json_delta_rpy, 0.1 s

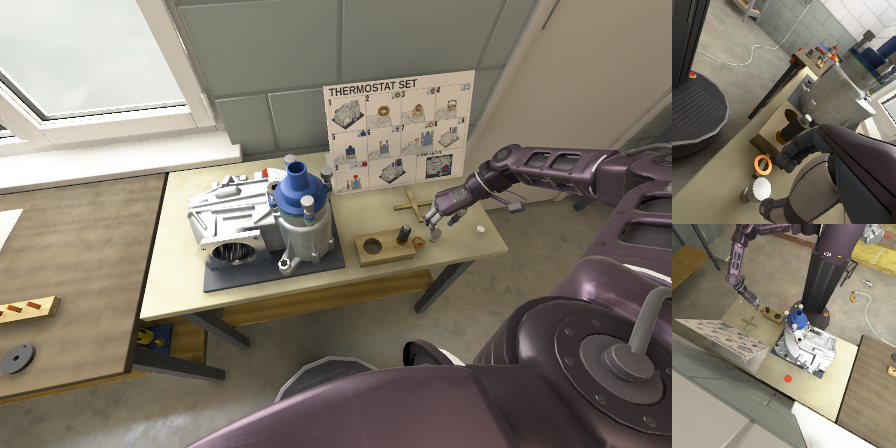R 375 -405 784, 0 0 -100, 17 99 0, 37, tips 13 15 104, 20 64 105, 5 64 105, -8 34 56, -18 33 50. Base. Head -20 57. Camera 117 -28 1350, 52 -19 -84, -34 -94 0

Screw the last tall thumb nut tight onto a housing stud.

{"arm": {"position": {"x": 0.0, "y": 0.2, "z": -1.8}}}
